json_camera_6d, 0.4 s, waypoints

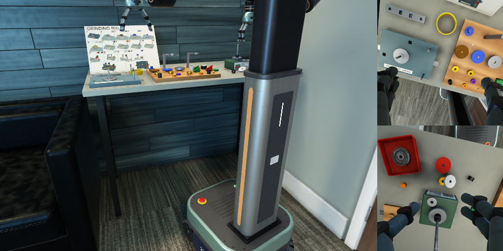R 347 -501 1392, 2 92 40, -84 23 -49, 65, tips 0 -41 146, 12 41 147, -12 41 146. L -262 -491 1202, 1 92 39, 85 -22 49, 126, tips 0 75 145, 12 -74 147, -12 -74 147. Base. Camera 1124, -1 -92 -39
{"right": {"position": [0.347, -0.501, 1.392], "rotation": [0.538, 0.329, -0.776, -0.842, 0.228, -0.488], "gripper": 0.065, "thumb": [0.000, -0.041, 0.146], "index": [0.012, 0.041, 0.147], "middle": [-0.012, 0.041, 0.146]}, "left": {"position": [-0.262, -0.491, 1.202], "rotation": [-0.532, -0.328, 0.780, 0.847, -0.217, 0.486], "gripper": 0.126, "thumb": [0.000, 0.075, 0.145], "index": [0.012, -0.074, 0.147], "middle": [-0.012, -0.074, 0.147]}, "base": [0.000, 0.000, 0.000]}

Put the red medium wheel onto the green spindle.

{"right": {"position": [0.380, -0.453, 1.329], "rotation": [0.539, 0.325, -0.777, -0.842, 0.224, -0.490], "gripper": 0.066, "thumb": [0.000, -0.042, 0.146], "index": [0.012, 0.041, 0.147], "middle": [-0.012, 0.041, 0.146]}, "left": {"position": [-0.262, -0.492, 1.203], "rotation": [-0.532, -0.329, 0.780, 0.847, -0.217, 0.486], "gripper": 0.126, "thumb": [0.000, 0.075, 0.145], "index": [0.012, -0.074, 0.147], "middle": [-0.012, -0.074, 0.147]}, "base": [0.000, 0.000, 0.000]}
